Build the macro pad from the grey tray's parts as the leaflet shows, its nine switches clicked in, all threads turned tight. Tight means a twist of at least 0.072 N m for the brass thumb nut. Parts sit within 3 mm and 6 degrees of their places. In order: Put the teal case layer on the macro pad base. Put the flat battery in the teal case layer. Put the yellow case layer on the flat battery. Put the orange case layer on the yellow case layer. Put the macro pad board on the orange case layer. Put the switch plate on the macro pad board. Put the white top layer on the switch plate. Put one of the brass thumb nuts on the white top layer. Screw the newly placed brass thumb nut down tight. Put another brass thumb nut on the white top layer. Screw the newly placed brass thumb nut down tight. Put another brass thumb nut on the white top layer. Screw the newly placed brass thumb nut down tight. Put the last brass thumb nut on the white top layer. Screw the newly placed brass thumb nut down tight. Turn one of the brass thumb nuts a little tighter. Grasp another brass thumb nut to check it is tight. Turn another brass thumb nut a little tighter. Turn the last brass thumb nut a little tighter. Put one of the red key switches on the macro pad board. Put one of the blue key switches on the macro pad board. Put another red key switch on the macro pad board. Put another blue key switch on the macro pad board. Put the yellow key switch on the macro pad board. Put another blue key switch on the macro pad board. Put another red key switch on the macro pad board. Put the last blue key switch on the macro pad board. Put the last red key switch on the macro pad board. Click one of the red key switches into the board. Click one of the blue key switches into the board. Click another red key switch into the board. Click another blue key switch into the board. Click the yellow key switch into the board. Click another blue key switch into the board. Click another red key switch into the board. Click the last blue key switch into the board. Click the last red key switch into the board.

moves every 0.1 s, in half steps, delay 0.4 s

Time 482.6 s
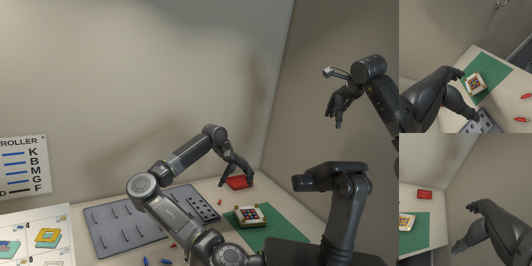C523 R620571488500600500515500599096t515488623i521606624m504606625r487607622l472604602e652576418 L545642484500600500403500477096t515512623i521394624m504394625r487393621l472396602e468626436

hold
hold
hold
hold
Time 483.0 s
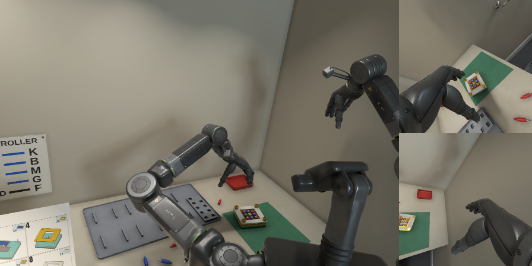C523 R620571488500600500515500599096t515488623i521606624m504606625r487607622l472604602e652576418 L545642484500600500403500477096t515513623i521394624m504394625r487393621l472396602e468626436

hold
hold
